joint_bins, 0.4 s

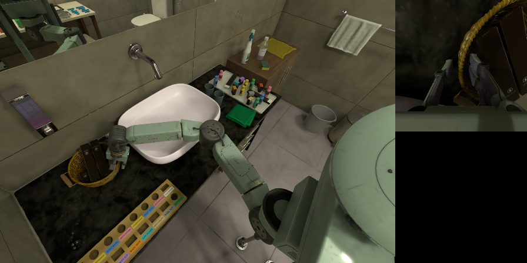R joints 27 99 -95 73 -83 73 -79, 889 142 47, 22 15 -96, 79 56 26, 36. Torso joints 618. Base. Camera 377 284 864, 32 -53 -78, -80 -59 7

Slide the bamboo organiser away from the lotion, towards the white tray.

131 136 134 131 134 135 128 77 128 128 128 128
